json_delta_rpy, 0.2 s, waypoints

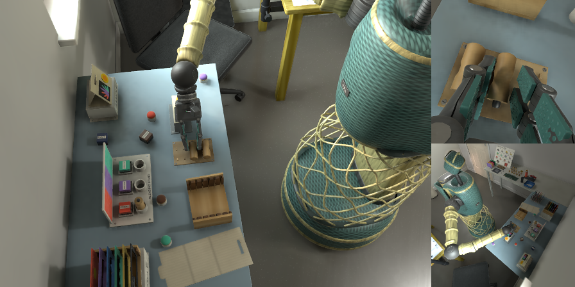R 715 35 40, 3 65 -76, 100 -6 0, 30. Camera 763 769 1240, -9 -51 -85, -98 18 -1

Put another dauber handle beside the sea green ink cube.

{"arm": {"position": {"x": 0.3, "y": 0.0, "z": 15.6}, "grip": 0.15}}
